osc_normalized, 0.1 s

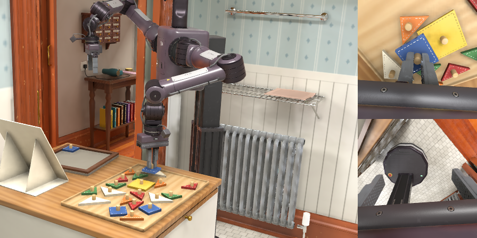R 423 -160 338, -4 3 -100, 10 -99 -4, 110. L 262 459 78, 0 0 -100, 97 24 0, 11. Base. Camera 631 2052 682, -27 -93 -25, -96 27 5

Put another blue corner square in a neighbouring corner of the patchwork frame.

[0.000, 0.000, 0.000, 0.000, 0.000, 0.000, -1.00, 0.095, -0.102, 0.000, 0.006, 0.001, 0.010, 0.99, 0.000, 0.000, 0.000]
